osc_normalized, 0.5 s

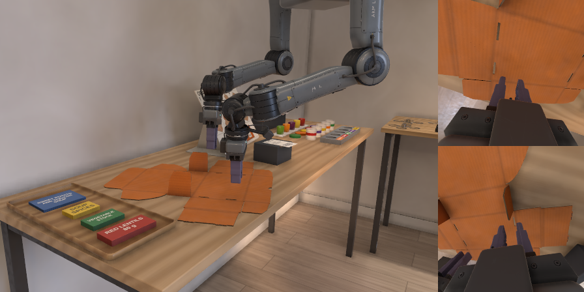R 326 -92 100, 6 13 -99, -42 -89 -15, 24. L 305 139 62, -6 -13 -99, -42 -90 14, 24. Base. Camera 612 1085 402, -25 -94 -24, -97 25 2

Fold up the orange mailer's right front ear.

[-0.645, 0.048, -0.195, -0.004, 0.004, 0.000, 0.49, -0.327, 0.108, -0.207, 0.000, 0.000, 0.000, 0.49, 0.000, 0.000, 0.000]
